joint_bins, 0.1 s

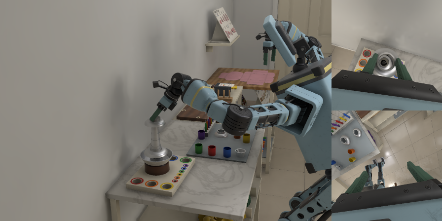R joints 160 58 -91 107 -56 115 -123, 387 -302 1196, 0 1 -100, 0 -100 -1, 110. L joints 135 74 -87 90 72 -78 36, 586 558 1095, 57 23 -79, 36 -93 -1, 50. Torso joints 391. Base. Camera -383 1779 1676, 56 -76 -34, -81 -58 -4

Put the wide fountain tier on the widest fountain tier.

128 128 128 128 128 128 128 255 125 129 127 129 127 131 128 98 128 128 128 128
